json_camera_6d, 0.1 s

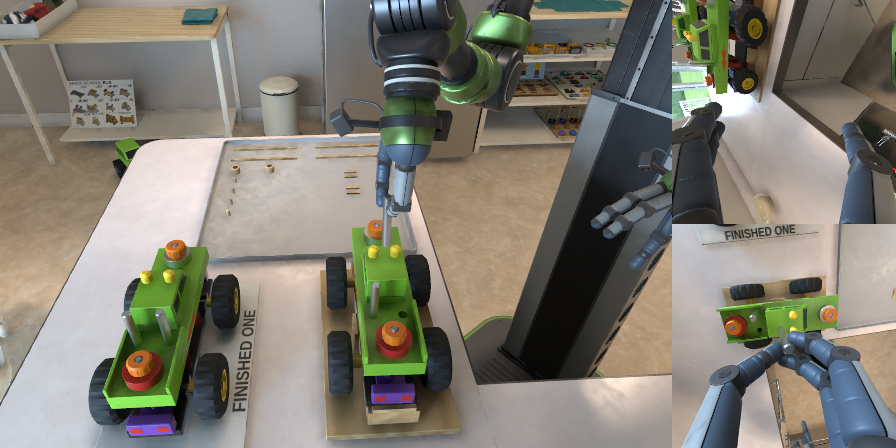R 72 -26 602, -5 71 71, -2 -71 71, 0, tips 0 -7 144, 12 12 147, -12 -1 142. L 428 29 707, -65 71 28, 68 39 62, 126, tips 0 75 145, 12 -74 147, -12 -74 147. Base. Camera 1567, 0 -78 -63
{"right": {"position": [0.072, -0.026, 0.602], "rotation": [-0.998, -0.021, -0.055, -0.024, -0.707, 0.707], "gripper": 0.000, "thumb": [0.000, -0.007, 0.144], "index": [0.012, 0.012, 0.147], "middle": [-0.012, -0.001, 0.142]}, "left": {"position": [0.428, 0.029, 0.707], "rotation": [-0.326, -0.590, 0.739, 0.684, 0.392, 0.615], "gripper": 0.126, "thumb": [0.000, 0.075, 0.145], "index": [0.012, -0.074, 0.147], "middle": [-0.012, -0.074, 0.147]}, "base": [0.000, 0.000, 0.000]}

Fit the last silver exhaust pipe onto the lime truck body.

{"right": {"position": [0.097, 0.021, 0.588], "rotation": [-0.992, 0.034, -0.123, -0.111, -0.704, 0.702], "gripper": 0.000, "thumb": [0.000, 0.008, 0.137], "index": [0.012, -0.012, 0.134], "middle": [-0.012, -0.008, 0.138]}, "left": {"position": [0.428, 0.029, 0.707], "rotation": [-0.325, -0.590, 0.739, 0.683, 0.393, 0.615], "gripper": 0.126, "thumb": [0.000, 0.075, 0.145], "index": [0.012, -0.074, 0.147], "middle": [-0.012, -0.074, 0.147]}, "base": [0.000, 0.000, 0.000]}
